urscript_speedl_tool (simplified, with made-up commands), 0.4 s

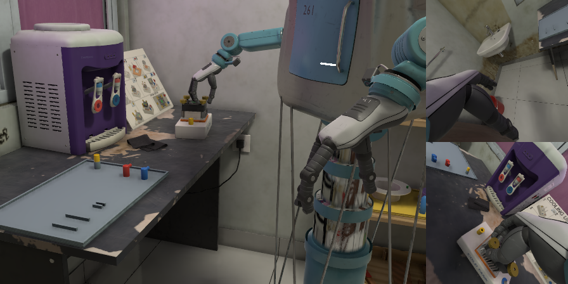R -28 322 1491, 1 100 1, -99 1 -14, 26, tips 16 26 124, 23 67 126, 6 67 125. L 177 241 531, 0 100 0, 90 0 43, 96, tips 15 12 123, 21 -106 124, 4 -106 125. Base. Camera 1163, 1 31 95, 100 -2 0

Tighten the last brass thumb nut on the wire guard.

right: speedl(in_tool([0.000, 0.004, -0.002, -0.02, -0.01, -2.03]), a=5)
right: rq_move(187)
right: set_thumb([0.000, 0.000, 0.000])
right: set_index([0.000, 0.000, 0.000])
right: set_middle([0.000, 0.000, 0.000])
left: speedl(in_tool([0.000, 0.000, 0.000, 0.00, 0.00, 0.00]), a=5)
left: rq_move(0)
left: set_thumb([0.000, 0.000, 0.000])
left: set_index([0.000, 0.000, 0.000])
left: set_middle([0.000, 0.000, 0.000])
set_base([0.000, 0.000, 0.000])
